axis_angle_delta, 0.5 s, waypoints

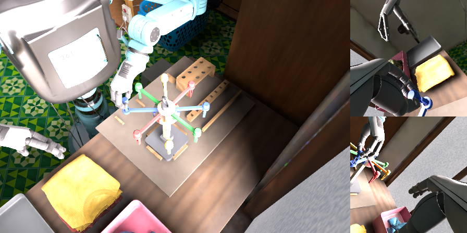R 447 -282 353, 26 22 -94, 72 61 34, 96, tips 15 -12 123, 21 106 124, 4 106 125. L 429 -14 310, -2 -6 -100, -33 94 -5, 15, tips 15 -31 124, 21 -62 125, 4 -59 126. Base. Camera 879 -238 991, -37 37 -85, 68 73 2

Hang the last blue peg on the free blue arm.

right position: 0.0 0.0 0.0; middle: 0.0 0.0 0.0
left position: 0.0 0.0 -2.9; gripper: 0.0; thumb: 0.2 -1.3 -0.4; index: -0.1 0.8 -0.3; middle: 0.0 0.5 -0.2
base: 0.0 0.0 0.0
